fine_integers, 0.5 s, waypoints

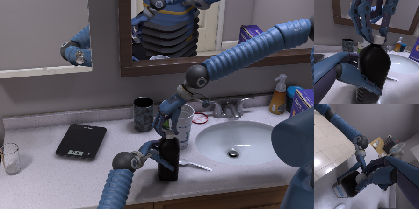R 601 -179 209, -1 2 -100, 59 81 1, 32, tips 15 18 145, 24 67 143, 6 65 142, -9 36 58. L 599 -169 87, -49 -64 -59, -71 69 -16, 78, tips 15 3 145, 23 -89 142, 6 -90 142, -10 -91 137. Camera -158 965 1239, 49 -68 -55, -81 -59 2
60087,-17881,20945,-9743,-29714,-199,3241,1540,1840,14500,2422,6712,14311,623,6451,14195,-895,3569,5778,59860,-16884,8736,8013,-21297,6154,7784,1482,349,14547,2300,-8916,14211,617,-8954,14239,-1050,-9097,13740

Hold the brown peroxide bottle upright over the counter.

59910,-17784,20774,-17452,-26045,-145,1699,1651,3769,14502,2271,5551,14013,576,5495,13887,-894,3577,5780,59816,-16872,8674,8049,-21312,6067,6171,1787,-1653,14848,2183,-7120,14028,561,-7950,14128,-1036,-8682,13712
